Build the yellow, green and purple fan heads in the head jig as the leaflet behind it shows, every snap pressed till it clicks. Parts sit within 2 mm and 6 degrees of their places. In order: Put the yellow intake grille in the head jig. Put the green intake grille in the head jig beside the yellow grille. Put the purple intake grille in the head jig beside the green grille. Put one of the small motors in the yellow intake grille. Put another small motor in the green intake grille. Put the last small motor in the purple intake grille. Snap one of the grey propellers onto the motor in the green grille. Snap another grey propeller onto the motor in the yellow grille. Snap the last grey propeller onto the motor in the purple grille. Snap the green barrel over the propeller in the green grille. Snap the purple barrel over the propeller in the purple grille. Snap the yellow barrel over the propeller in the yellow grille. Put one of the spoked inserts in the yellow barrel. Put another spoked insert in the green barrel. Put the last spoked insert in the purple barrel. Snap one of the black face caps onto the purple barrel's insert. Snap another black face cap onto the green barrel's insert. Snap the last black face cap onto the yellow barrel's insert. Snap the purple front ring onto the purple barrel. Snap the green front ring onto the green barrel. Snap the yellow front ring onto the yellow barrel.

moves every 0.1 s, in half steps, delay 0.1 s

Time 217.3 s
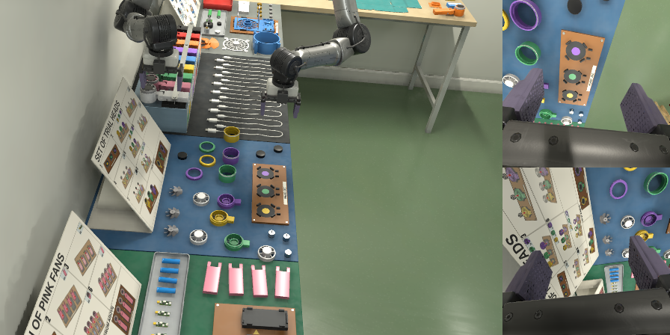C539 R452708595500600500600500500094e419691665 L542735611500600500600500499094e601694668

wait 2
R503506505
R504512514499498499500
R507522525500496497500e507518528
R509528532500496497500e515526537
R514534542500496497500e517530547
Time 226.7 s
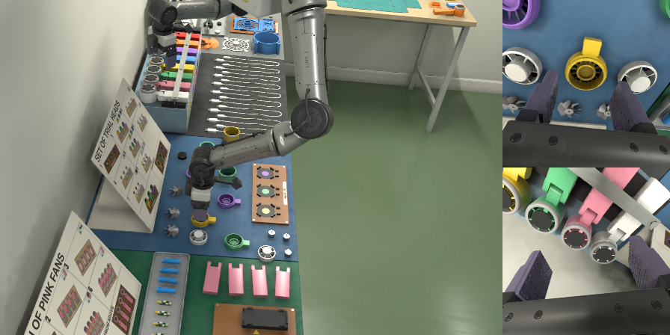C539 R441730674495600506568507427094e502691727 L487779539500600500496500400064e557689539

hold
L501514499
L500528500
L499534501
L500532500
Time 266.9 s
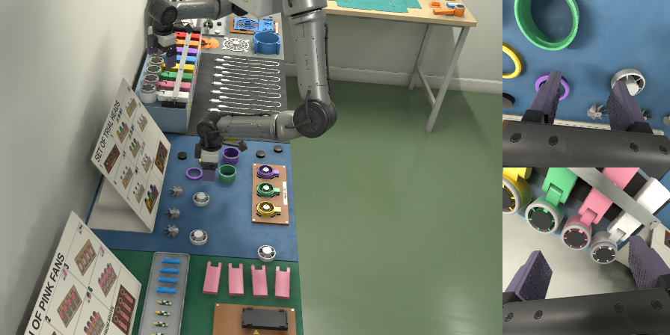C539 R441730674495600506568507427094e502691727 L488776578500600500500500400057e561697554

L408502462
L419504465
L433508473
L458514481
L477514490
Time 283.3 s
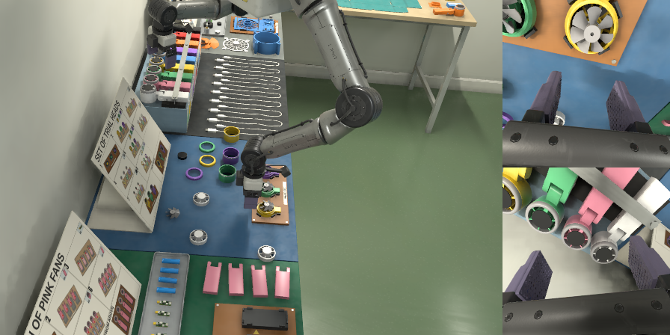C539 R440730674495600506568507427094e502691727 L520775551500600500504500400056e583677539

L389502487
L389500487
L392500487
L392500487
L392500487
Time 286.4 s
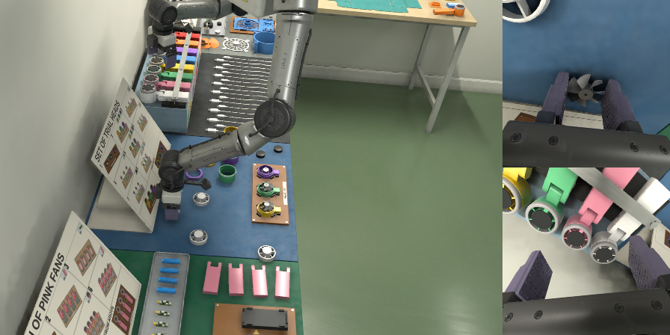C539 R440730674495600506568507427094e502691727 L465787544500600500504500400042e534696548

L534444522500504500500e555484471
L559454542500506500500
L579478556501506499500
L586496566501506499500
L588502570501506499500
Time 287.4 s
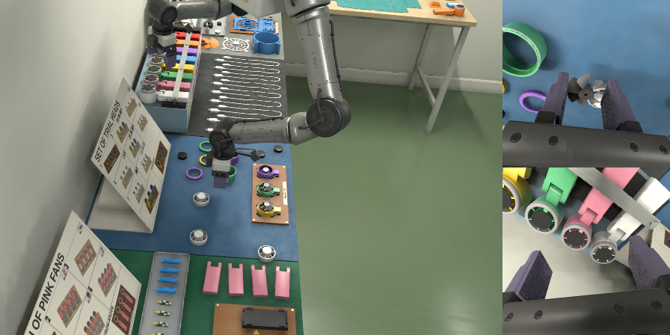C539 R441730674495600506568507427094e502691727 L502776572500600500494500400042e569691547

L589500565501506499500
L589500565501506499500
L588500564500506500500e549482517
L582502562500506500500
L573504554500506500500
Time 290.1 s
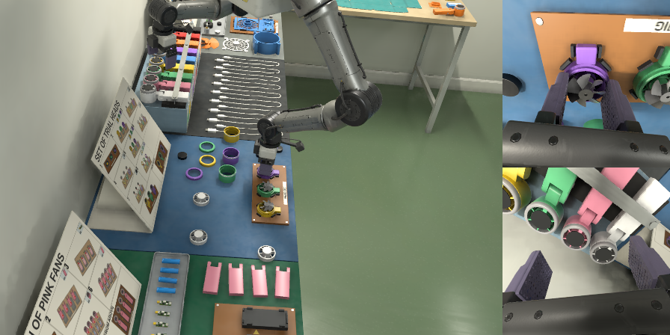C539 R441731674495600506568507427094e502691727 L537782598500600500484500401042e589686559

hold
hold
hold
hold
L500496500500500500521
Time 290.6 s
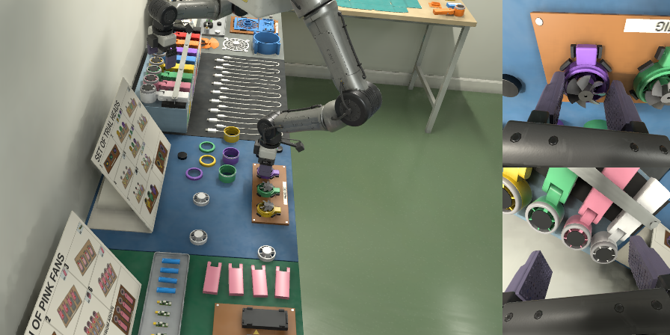C539 R441730674495600506568507427094e502691727 L537783598500600500484500401050e589686559

L497478500500496500500
L489462498500494500500
L457466491500492500500
L423478485500492500500
L400490481500490500500
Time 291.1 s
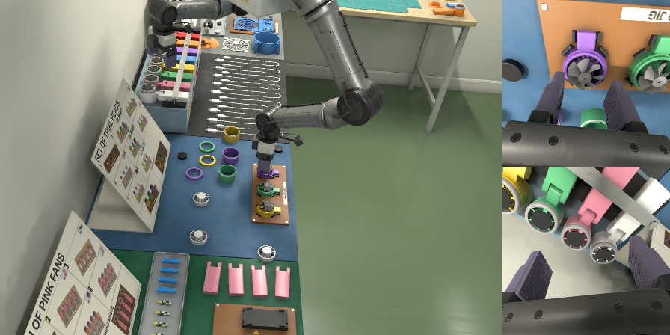C539 R441730674495600506568507427094e502691727 L531776596500600500488500401050e587687558

L398498482500490500500e436536500
L411504483500490500500
L425508485500490500500
L451512492500492500500
L473514495500494500500
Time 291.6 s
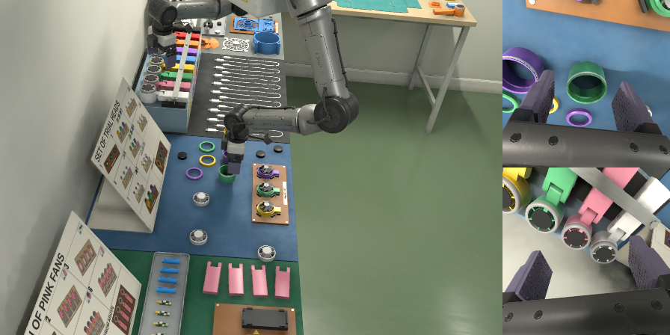C539 R440730674495600506568507427094e502691727 L509776592500600500497500400071e574694558

L489510498
hold
hold
hold
L501512499
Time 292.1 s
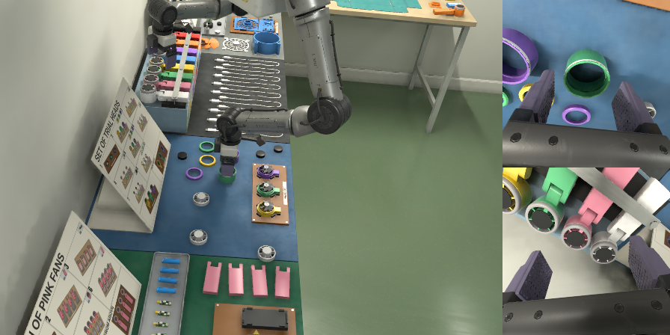C539 R441730674495600506568507427094e502691727 L505778591500600500499500400071e571696560

L501524499
L500530500
L500528500
L500520500
L500512500
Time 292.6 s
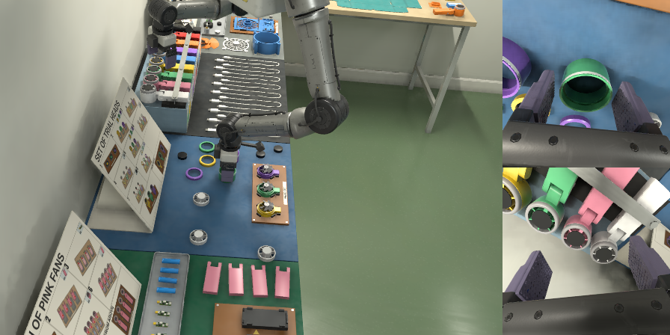C539 R441730674495600506568507427094e502691727 L505785591500600500499500400071e570697561

L500506500
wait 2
L500500500500500500460
L500500500500500500460
L500500500500500500460
L500500500500500500460
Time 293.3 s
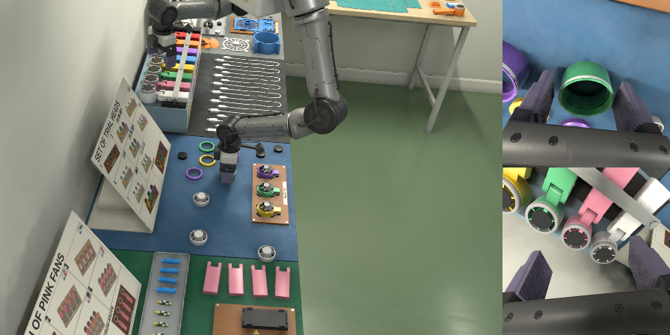C539 R441730674495600506568507427094e502691727 L505786591500600500499500400068e569698562

L500500500500500500460
L500500500500500500490
L500490500500500500490
L500472500500500500490
L510452495
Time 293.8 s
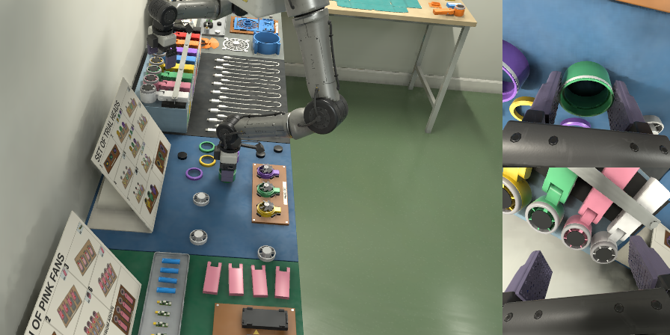C539 R441730674495600506568507427094e502691727 L505785591500600500499500400056e570698562

L525440487
L549450474
L573474463
L587492456
L588498455
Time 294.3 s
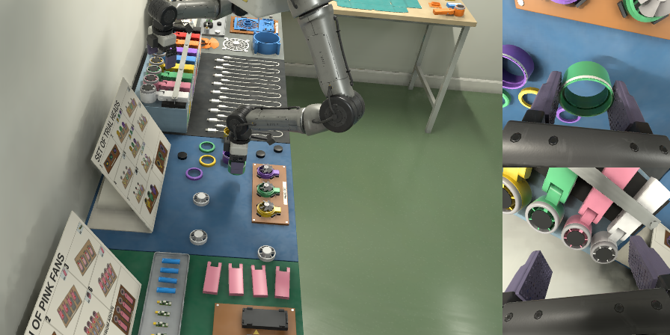C539 R440730674495600505568507427094e502691727 L515773586500600500499500400056e580689555

L582502458
L571504464
L554506473
L533510481
L516510490
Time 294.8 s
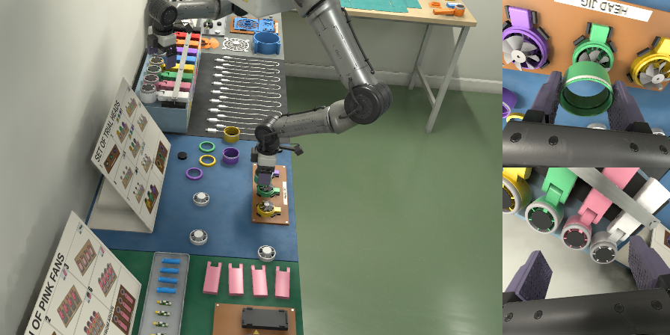C539 R441730674495600505568507427094e502691727 L535774576500600500499500400056e592677547

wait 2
L500500500
hold
L500504500
L500512500
L499518501
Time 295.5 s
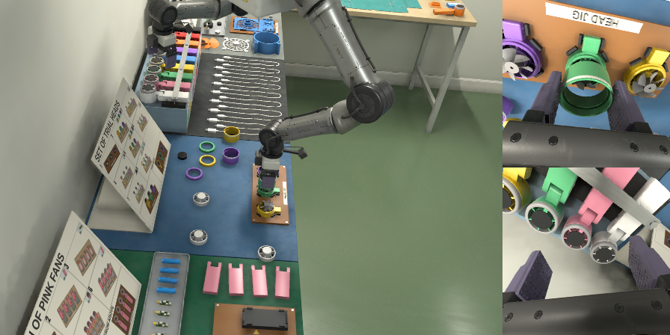C539 R441730674495600506568507427094e502691727 L537775575500600500499500400056e593676547

L500520503e490510502
L500518500
L500514497
L500510500
L501510501
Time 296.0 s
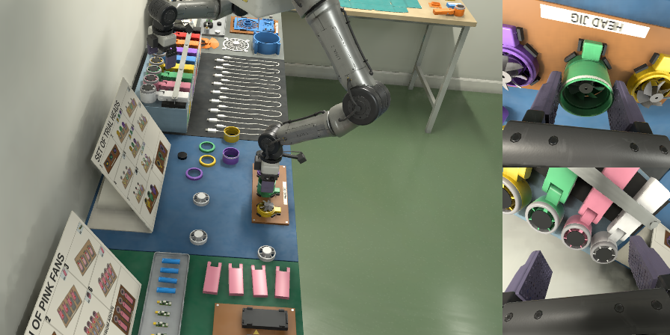C539 R441730674495600506568507427094e502691727 L537780575500600500499500400056e591678548

L500510500
L500516500
L500518500
hold
hold
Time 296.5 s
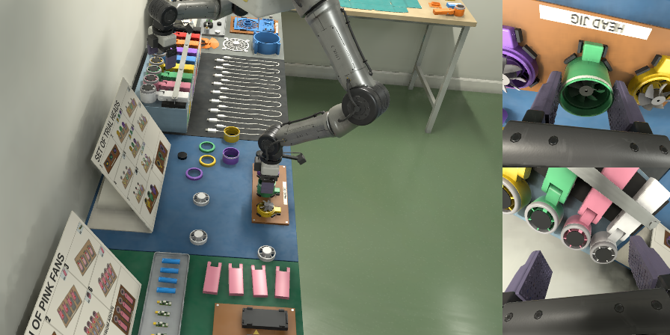C539 R441731674495600505568507427094e502691727 L537781575500600500499500400056e591679548

L500508500
L500502500499500499510
L500502500500500500508
hold
hold
hold
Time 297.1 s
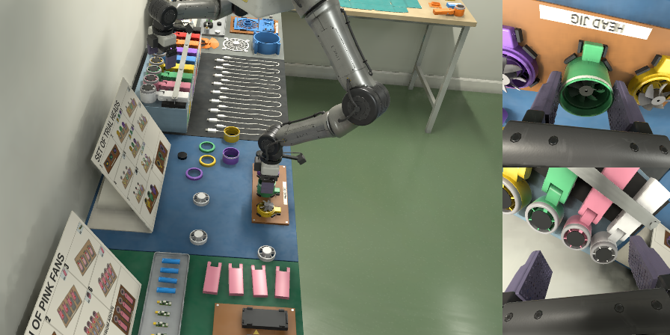C539 R441730674495600506568507427094e502691727 L537781575500600500499500400059e591679548

hold
L500498500499500499507
L500480500
L496462504
L480458528
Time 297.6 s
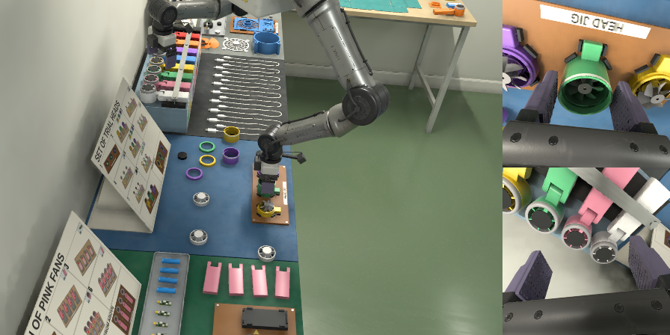C539 R440730674495600506568507427094e502691727 L537779575500600500499500400066e591678548

L459464555
L444480576
L440494583
L439500585
L437500583
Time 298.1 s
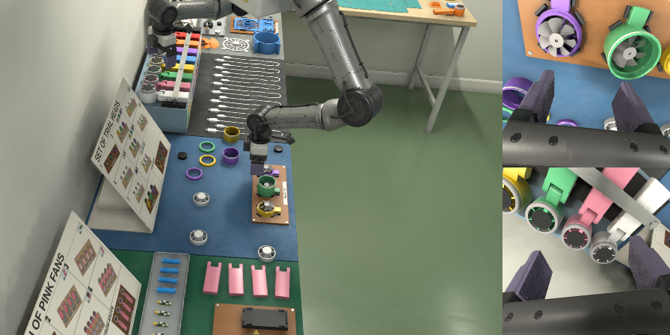C539 R441730674495600506568507427094e502691727 L526772590500600500499500400071e588685555

L437502580e452552557
L441506579e450546557
L449516570e454540555
L462526555
L476528530
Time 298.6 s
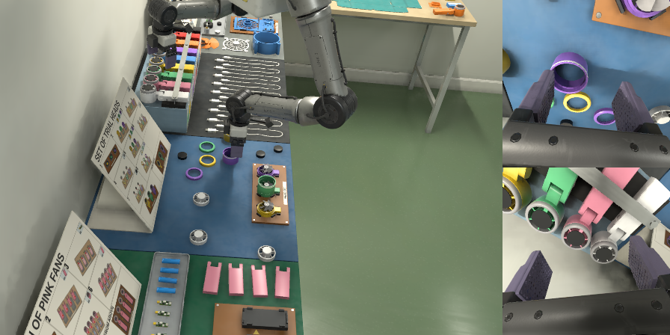C539 R440730674495600506568508427094e502691727 L510773611500600500499500400071e576698571

L489524512
L497514503
hold
L500500500
hold
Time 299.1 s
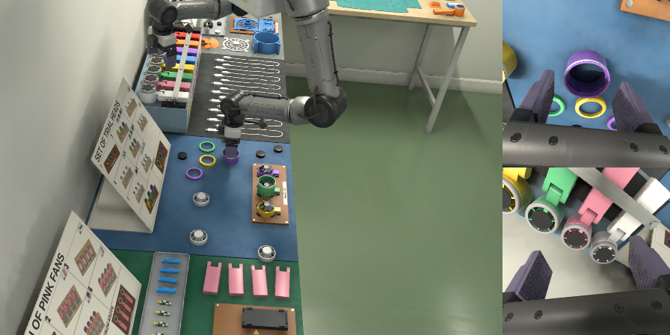C539 R441730674495600506568507427094e502691727 L507778615500600500499500400071e571701576

L501502499
L501512499
L501524499
L500528500
L499528501
L500522500
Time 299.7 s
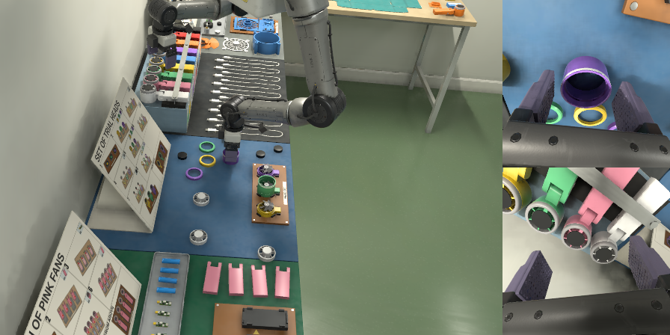C539 R441730674495600506568507427094e502691727 L507783615500600500499500400071e570702576

L500514500
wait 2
L500500500500500500460
L501500499500500500460
L500500500500500500460
L500500500
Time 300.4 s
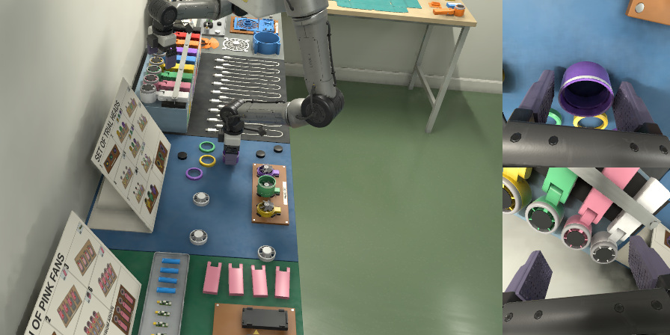C539 R441730674495600506568507427094e502691727 L507786615500600500499500400071e569702577

hold
L500500500500500500460
L500500500500500500460
L500500500500500500490
L500498500500500500490
L500482500500500500490
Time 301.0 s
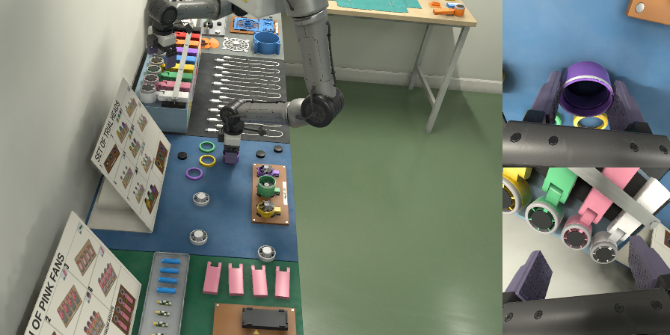C539 R441730674495600506568507427094e502691727 L507786615500600500499500400055e569702577

L503462497
L516446490
L533440481
L556460467
L574484456e558456450
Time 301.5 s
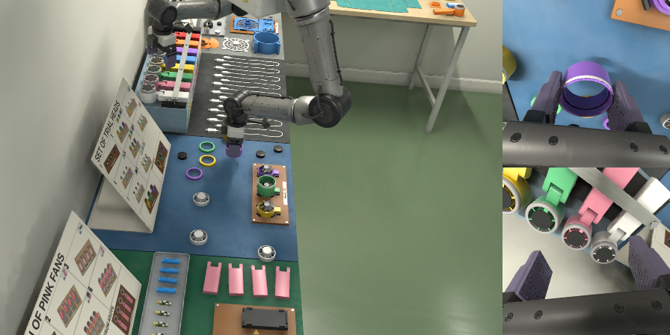C539 R440730674495600506568507427094e502691727 L511775613500600500499500400055e575699573

L583496451e558450447
L582500452e555450453
L574504459e546456460
L560506465
L540508476
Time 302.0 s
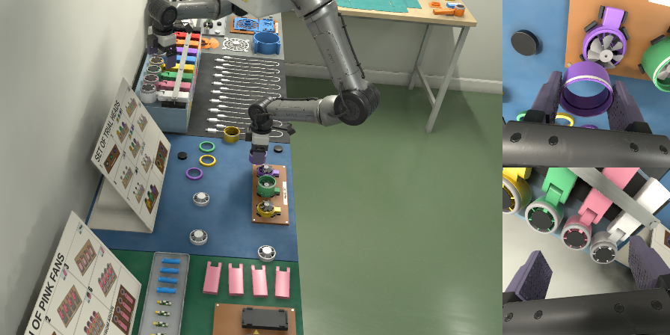C539 R441730674495600505568507427094e502691727 L531773601500600500499500400055e590687561

L523510486
L510506495
hold
L500500500
hold
L500502500
L500510500
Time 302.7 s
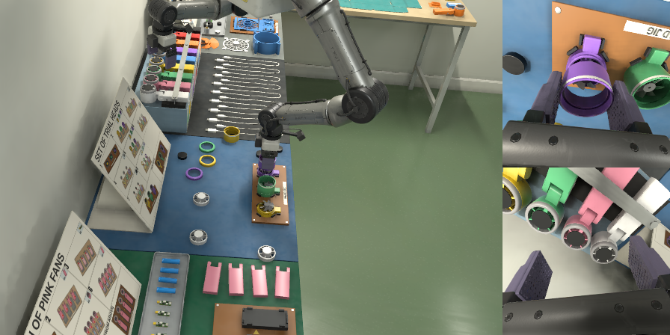C539 R441730674495600506568507427094e502691727 L537775598500600500499500400055e593683558

L500516500
L500520500
L500520500
L500516500
L500512500
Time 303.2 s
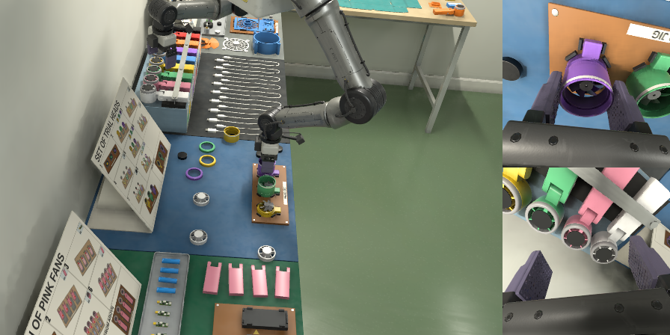C539 R441730674495600506568507427094e502691727 L537779598500600500499500400055e592685560

L500510500
L500510500
L500514500
L500518500
hold
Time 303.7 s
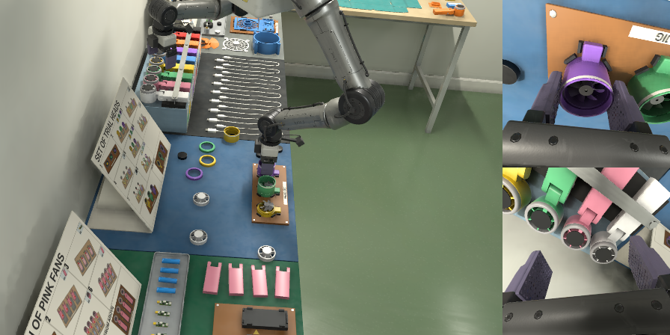C539 R441730674495600505568507427094e502691727 L537780598500600500499500400055e591686560

hold
L500510500
L500504500500500500510
L500502500500500500509
hold
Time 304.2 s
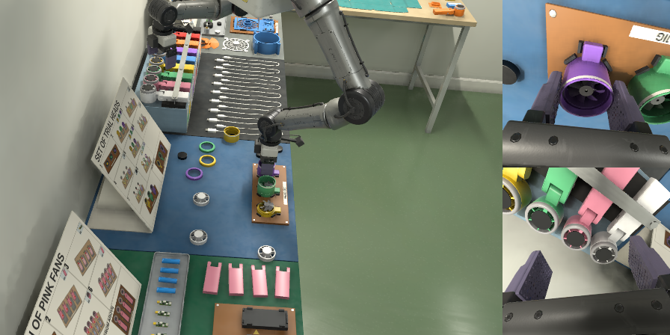C539 R441731674495600506568507427094e502691727 L537781598500600500499500400055e591686560

hold
hold
hold
L500496500500500500507
L500476500
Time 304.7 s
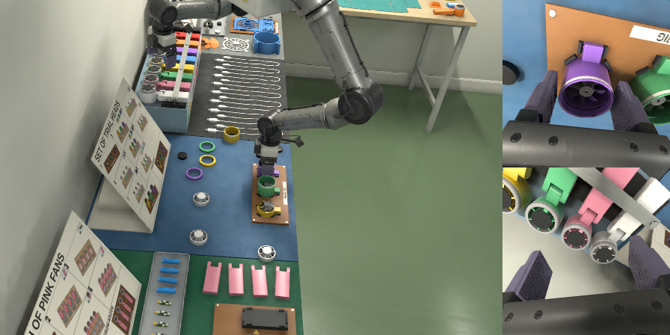C539 R441730674495600506568507427094e502691727 L537781598500600500499500400064e591686561

L498456506
L479456535
L456468571
L441484594e467548562
L441496597e456552571
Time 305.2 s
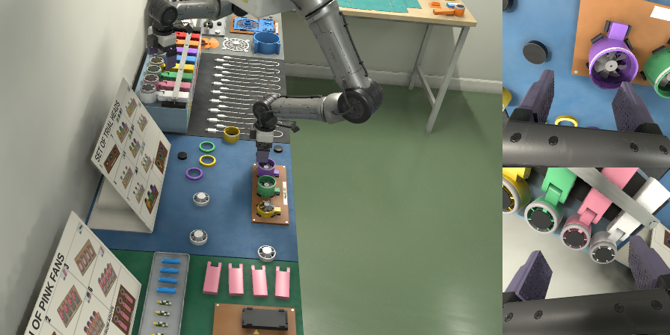C539 R441730674495600506568507427094e502691727 L531772608500600500499500400071e591687564

L441500594e452548578
L439500596e451544582
L438500597e448540583
L443502594e445534580
L450512584
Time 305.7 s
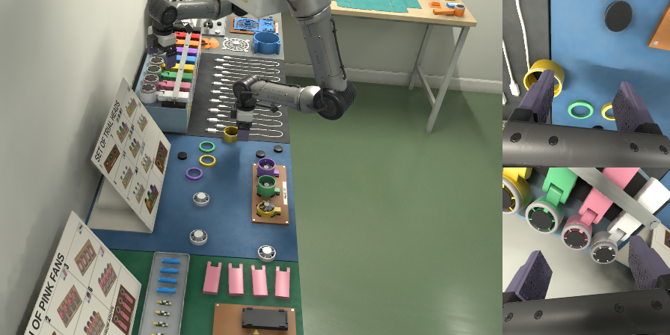C539 R441730674495600506568507427094e502691727 L515772634500600500499500400071e578700585

L459524568
L473530543
L488528519
L497516503
hold
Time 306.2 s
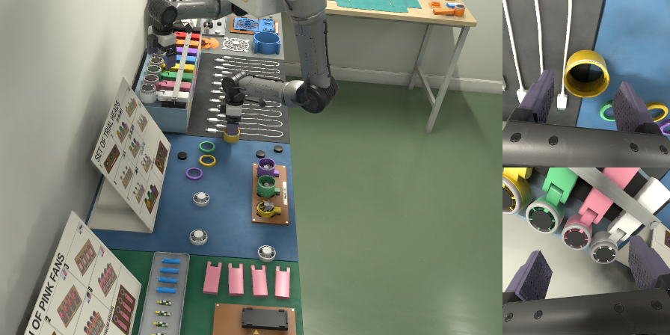C539 R441730674495600506568507427094e502691727 L507778647500600500499500400071e567704599

L500500500
hold
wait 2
L497512500
L497524500
L497528500
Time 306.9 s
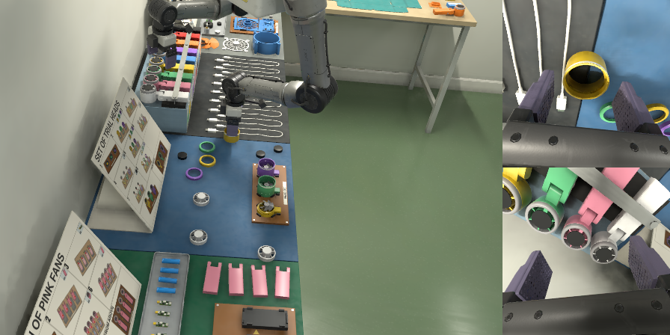C539 R441730674495600506568507427094e502691727 L507779646500600500499500400071e567704599

L500528500
L503522500
L501514499
L500506500
hold
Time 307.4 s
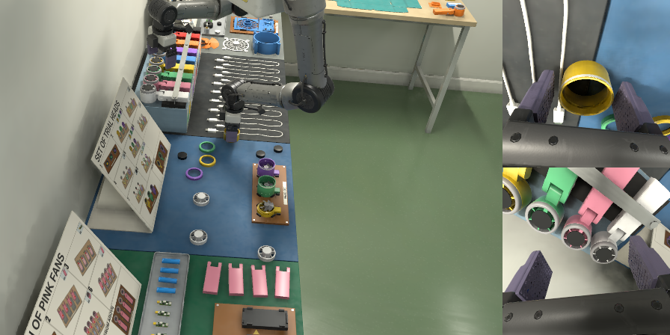C539 R441730674495600506568507427094e502691727 L507786646500600500499500400071e564705600

hold
L500500500500500500460
L500500500500500500460
L500500500500500500460
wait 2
L500500500500500500460
